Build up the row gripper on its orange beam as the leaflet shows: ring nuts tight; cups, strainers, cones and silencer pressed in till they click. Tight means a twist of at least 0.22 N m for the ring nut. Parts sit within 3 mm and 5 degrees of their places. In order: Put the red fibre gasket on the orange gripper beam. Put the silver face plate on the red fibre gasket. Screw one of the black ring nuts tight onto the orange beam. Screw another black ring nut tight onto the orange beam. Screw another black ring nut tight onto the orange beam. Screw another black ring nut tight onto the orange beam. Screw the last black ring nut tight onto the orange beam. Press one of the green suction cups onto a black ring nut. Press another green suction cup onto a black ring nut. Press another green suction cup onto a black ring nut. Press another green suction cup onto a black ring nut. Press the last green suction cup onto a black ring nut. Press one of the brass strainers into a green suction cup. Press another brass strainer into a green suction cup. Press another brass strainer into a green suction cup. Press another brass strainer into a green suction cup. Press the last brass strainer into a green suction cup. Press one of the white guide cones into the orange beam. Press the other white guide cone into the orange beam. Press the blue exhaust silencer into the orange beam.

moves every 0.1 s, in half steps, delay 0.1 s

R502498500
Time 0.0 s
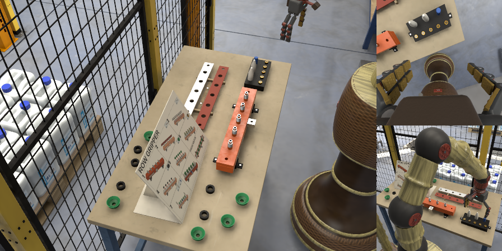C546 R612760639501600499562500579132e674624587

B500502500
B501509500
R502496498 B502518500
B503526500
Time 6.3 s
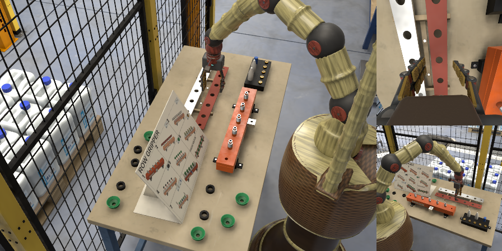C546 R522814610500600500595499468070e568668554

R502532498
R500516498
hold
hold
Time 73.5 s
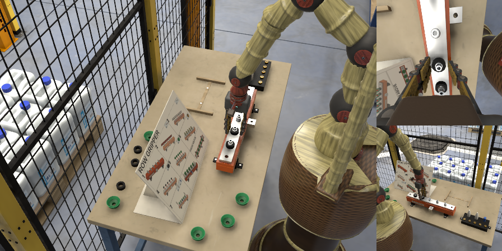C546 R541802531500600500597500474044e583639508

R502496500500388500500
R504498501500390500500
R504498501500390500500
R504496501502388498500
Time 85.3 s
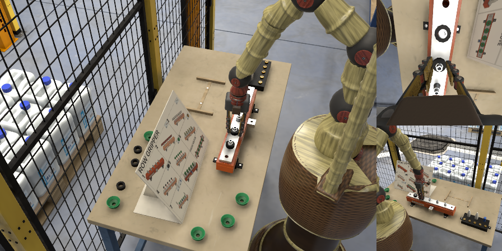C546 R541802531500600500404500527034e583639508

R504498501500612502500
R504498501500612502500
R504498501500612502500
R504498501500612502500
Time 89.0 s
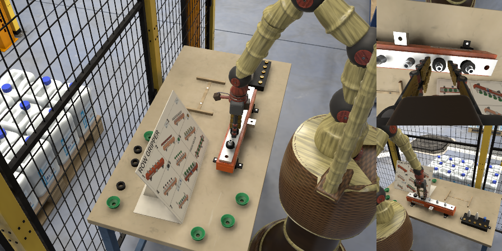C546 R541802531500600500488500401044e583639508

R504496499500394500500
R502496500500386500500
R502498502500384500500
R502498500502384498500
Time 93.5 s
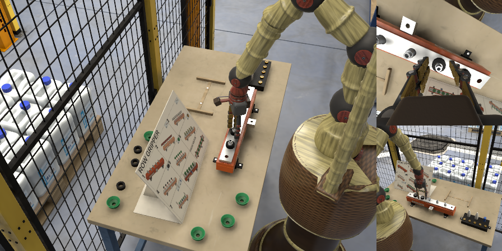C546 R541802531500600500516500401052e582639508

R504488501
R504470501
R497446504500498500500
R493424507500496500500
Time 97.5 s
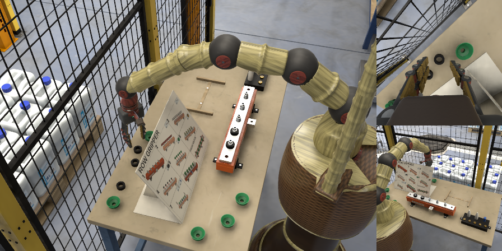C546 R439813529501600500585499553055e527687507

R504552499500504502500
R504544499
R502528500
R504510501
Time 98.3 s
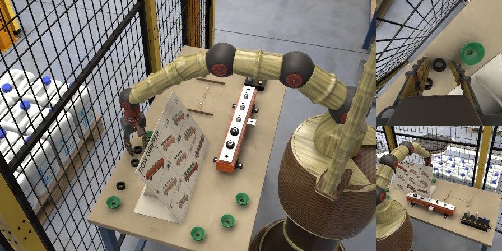C546 R439825528500600500586500550055e525695508

hold
hold
hold
hold
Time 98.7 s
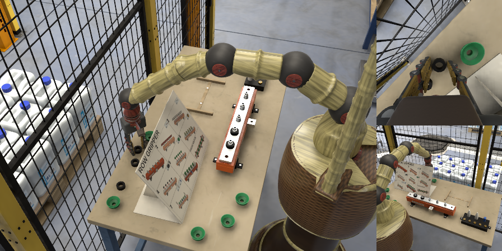C546 R439825529500600500586500550043e525695508

hold
hold
hold
hold
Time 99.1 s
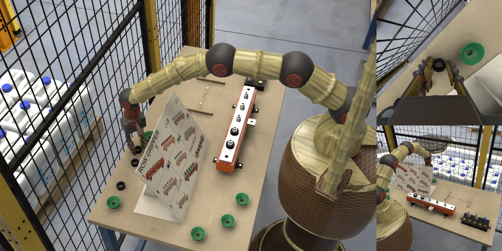C546 R439825529500600500586500550034e525695508

hold
hold
R502478500
R504458503500498500500
R508434515500490500500
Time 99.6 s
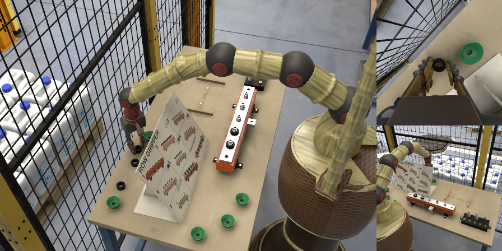C546 R439823529500600500586500550033e525695508

R517424535500480500500
R526432562500464500500
R533452581500452498500
R535470594500444498500
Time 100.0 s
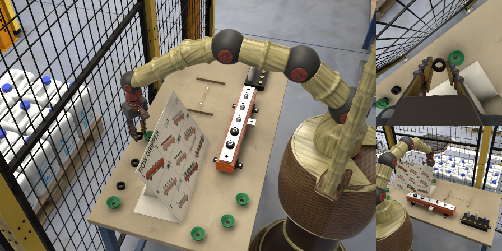C546 R441810535499600500578500563033e529685511

R535476596500440500500
R539480596502440500500
R543480595502438500500
R548478592502436498500
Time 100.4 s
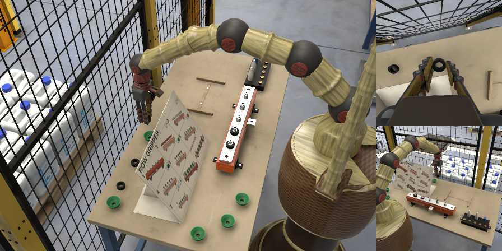C546 R449805558500600500540500591033e534682521

R553478584502432498500
R566478574502424500500
R582476562502418500500
R600474538502412498500
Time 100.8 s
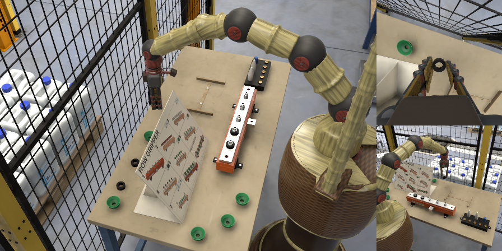C546 R461802575500600500489500599033e540678530

R609472515502410498500
R617476488502412498500
R623476471500414498500
R625478455501418496500
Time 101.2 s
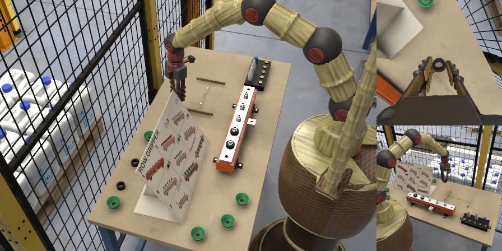C546 R484797577499600501432499573033e553664531

R625478447501420496500
R625478443501420496500
R625478443498420498500
R625480445498422498500
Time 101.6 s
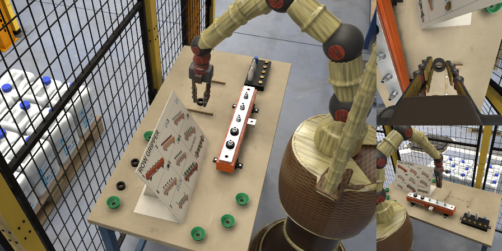C546 R510793566499600501403499523033e569648524

R625482445498424498500
R616488448501428496500
R603494454501434496500
R582500463500446498500
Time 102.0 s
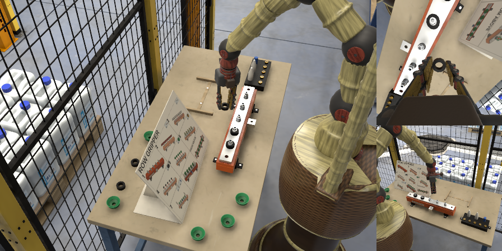C546 R535790555499600501405499470033e584637516

R565504471498460498500
R543508482498474498500
R526508489500484498500
R513504496
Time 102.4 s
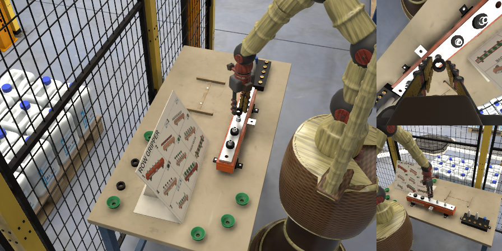C546 R546791549500600500416500446033e592634512

hold
hold
hold
R502508498500494500500
R503520496500490500500
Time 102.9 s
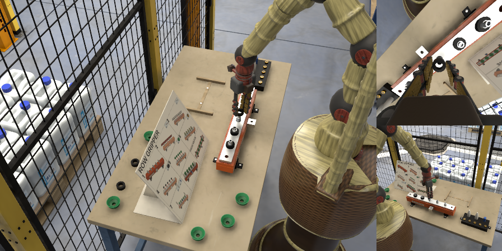C546 R547792549500600500417500444033e592634512

R502524498500492500500
R500522500
R502520500
R502520500
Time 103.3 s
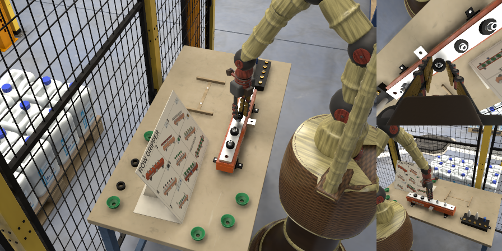C546 R547797549500600500420501440033e589637514

R504518501
R504516503500504502500
R502508502500526502500
R502504500500556500500
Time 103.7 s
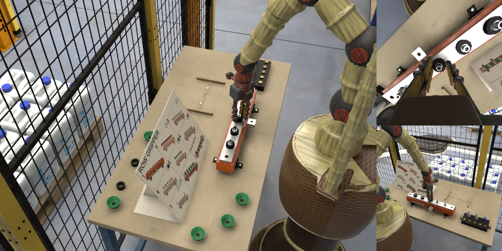C546 R547801549500600500419500441033e586639516

R504504501500584500500
R504504501500602500500
R504504501498612500500
R504504501498614502500
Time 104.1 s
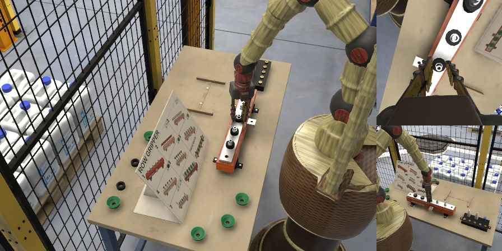C546 R547801549500600500400500491033e586640517

R504504501500614502500
R506504499500614500500
R506504499498614500500
R506504499498612502500
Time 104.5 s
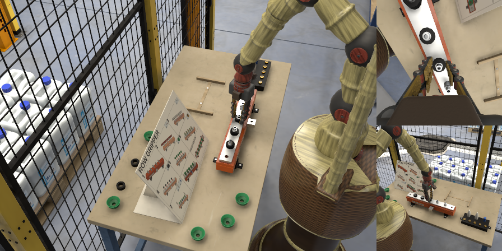C546 R547801549500600501425500567033e586640517

R506504499500612502500
R506504497498614500500
R506504497498614500500
R506504497498614502500
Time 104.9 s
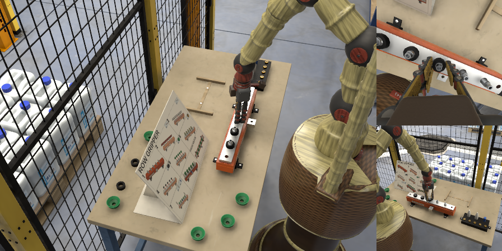C546 R547801549500600500497500600033e586640517

R505504497498614502500
R505504497498614502500
R505504497498614502500
R505504497498614502500
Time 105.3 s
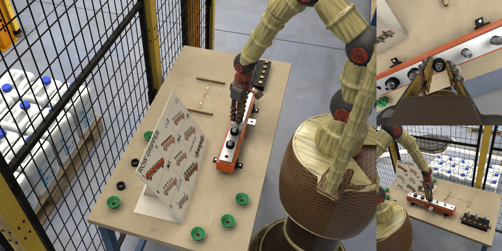C546 R547801549500600501571499571033e586640517

R503504496498614502500
R503504496498614502500
R503504496497614504500
R503504496499614504500
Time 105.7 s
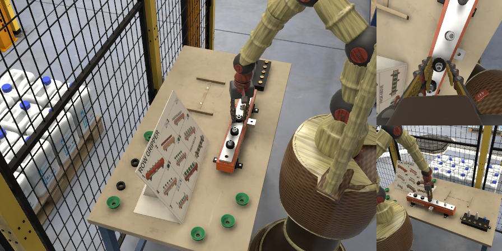C546 R547801549501600501600499497033e586640517

R503504496500612502500
R503504496500612502500
R502504498500614502500
R500504498500614502500
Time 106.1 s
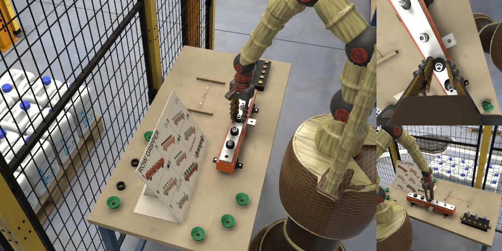C546 R547801549501600500566500425033e586640517

R502504498500614502500
R502504498500610502500
R502504498500596502500
R502504498500576502500
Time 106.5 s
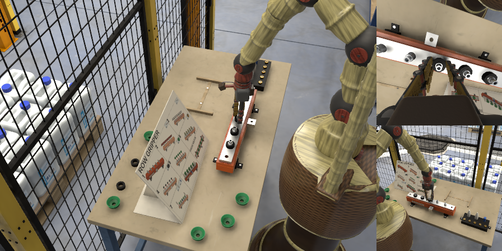C546 R547801549501600500492500400033e586640517

R502504500500544502500
hold
hold
R502504500500500500511
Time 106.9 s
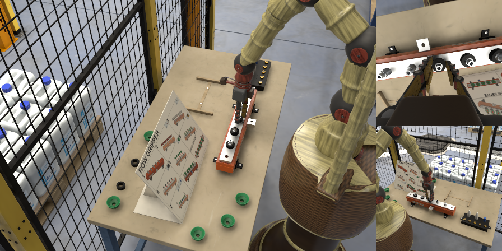C546 R547801549500600500458500409033e586640517

hold
hold
hold
hold
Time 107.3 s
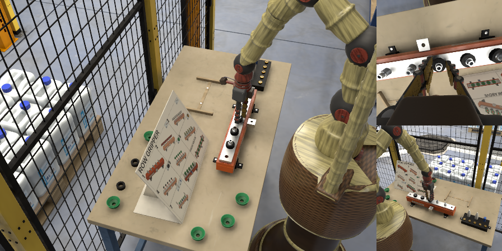C546 R547801549500600500458500409033e586640517

hold
R504494499500496500500
R504494499500474500500
R502496498500446500500
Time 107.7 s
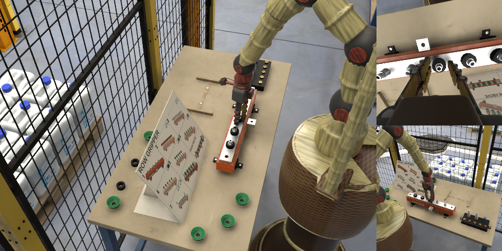C546 R547802549500600500459500409044e586640517

R502498500500418500500
R502498500500400500500
R502496500500390500500
R504496501502388500500
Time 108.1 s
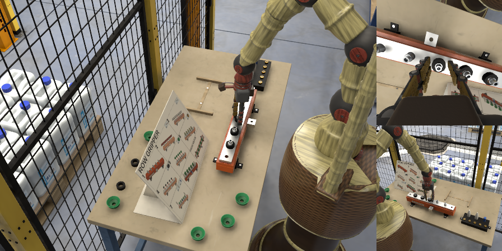C546 R547802549500600500511500401044e586640517

R504496501502388500500
R504498499500390500500
R502498500500390498500
R502498500500388498500
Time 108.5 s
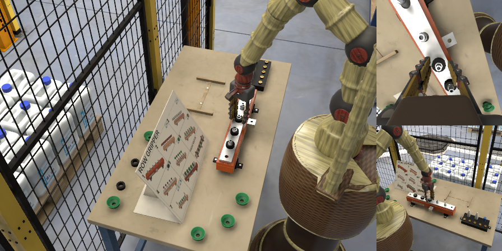C546 R547802549500600500580500440044e586640517

R502496500500388500500
R504496501500388500500
R504496501500390500500
R502498500500390500500
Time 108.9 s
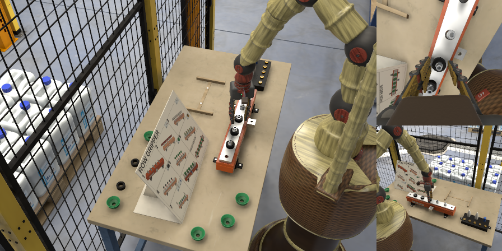C546 R547802549500600500599500517044e586640517

R502498500502388500500
R502498500502388500500
R502496498500388498500
R502496500500390498500
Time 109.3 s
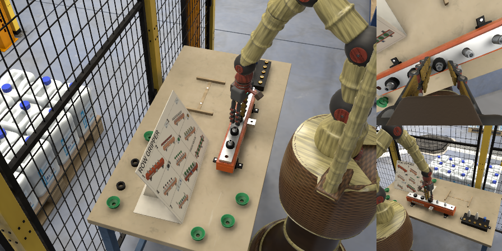C546 R547802549500600500556500583044e586640517

R502498500502390500500
R502498500502388500500
R504496501500388500500
R504496501500388500500
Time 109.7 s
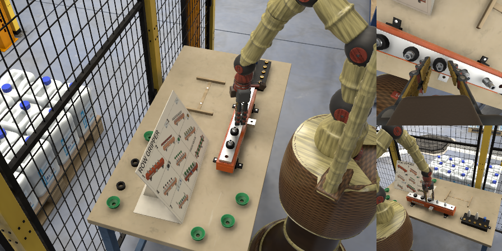C546 R547802549500600500478500598044e586640517

R502498500500390500500
R502498500502388500500
R502496500502388500500
R502496498502388498500
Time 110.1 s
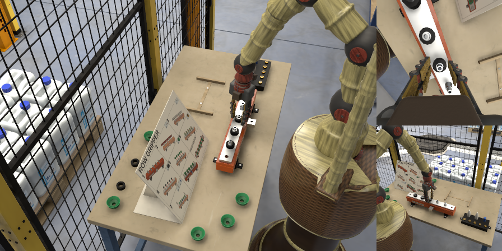C546 R547802549500600500414500551044e586640517

R502496498502390498500
R502498500500392500500
R504498501500406500500
R504498501500428500478
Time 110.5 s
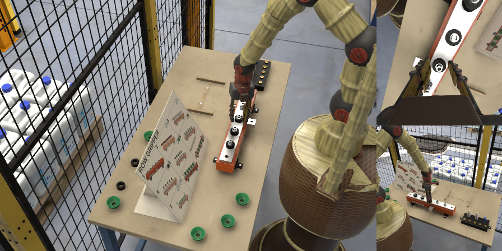C546 R547802549500600500403500474044e586640517

R502496500500460500500
R502496500500486500500
hold
hold
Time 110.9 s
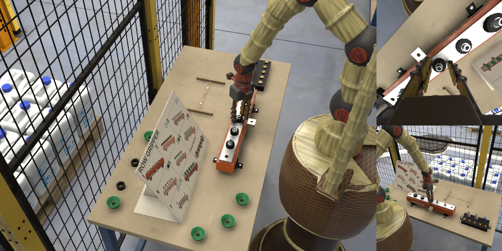C546 R547802549500600500418500443040e586640517

hold
hold
hold
R502498500500504500500
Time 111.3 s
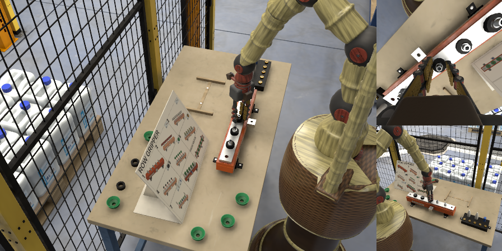C546 R547802549500600500418500443033e586640517

R502498500500526500500
R502498500500554502500
R502498500500582502500
R502498500500602502500
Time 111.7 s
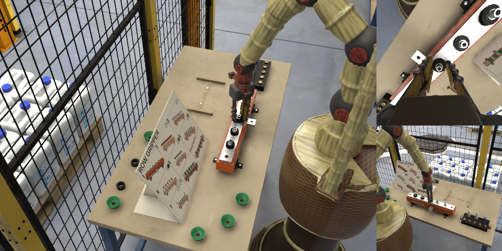C546 R547802549500600500408500460033e586640517

R504498501500610502500
R504498501500612502500
R504498501500612502500
R504498501500612502500
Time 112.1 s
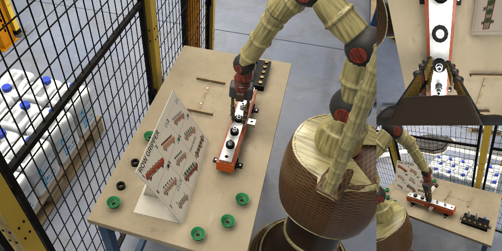C546 R547802549501600500406500535033e586640517

R504498499500612502500
R506498499500612502500
R506498499500612502500
R506498499500612502500
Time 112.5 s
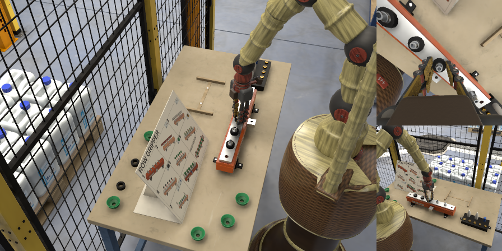C546 R547802549500600500461500592033e586640517

R506498499500610500500
R506498497498610500500
R506498497498612502500
R506498497498612502500
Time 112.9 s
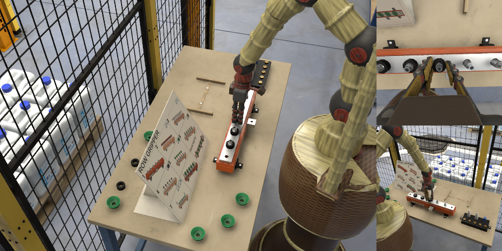C546 R547802549500600501539499592033e586640517

R505498497498612502500
R505498497498612502500
R505498497498612502500
R505498495497612504500
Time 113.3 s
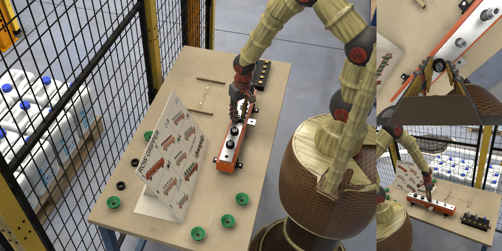C546 R547802549501600501590499544033e586640517

R505498495497612504500
R503498494500612502500
R503498494500612502500
R503498496500612502500
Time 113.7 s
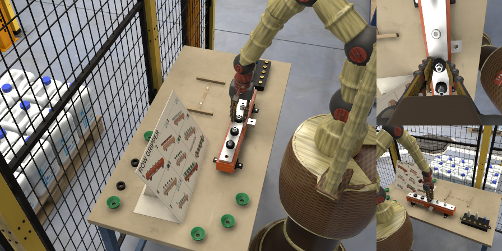C546 R547802549501600500590499456033e586640517

R503498496500612502500
R501498496500610502500
R501498496500610502500
R500498498500608502500
